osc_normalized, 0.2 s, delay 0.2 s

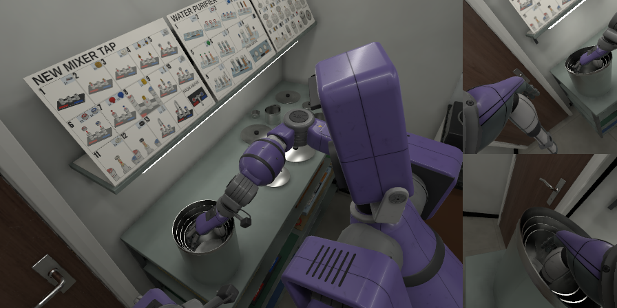R 459 172 104, -2 6 -100, 70 71 3, 86, tips 13 7 127, 21 109 123, 4 109 124, -13 109 121. L 304 408 302, 0 0 -100, -100 0 0, 96, tips 15 12 123, 21 -106 124, 4 -106 125, -13 -107 122. Base. Camera 65 436 847, 53 -54 -65, -78 -62 -11

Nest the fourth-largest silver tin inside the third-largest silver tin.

[0.008, 0.005, -0.004, -0.007, -0.023, 0.000, -0.81, 0.000, 0.000, 0.000, 0.000, 0.000, 0.000, 0.000, -0.011, 0.000, 0.000, -0.007, -0.001, 0.000, 0.000, 0.000, 0.000, 0.000, 0.000, -1.00, 0.000, 0.000, 0.000, 0.000, 0.000, 0.000, 0.000, 0.000, 0.000, 0.000, 0.000, 0.000, 0.000, 0.000, 0.000]
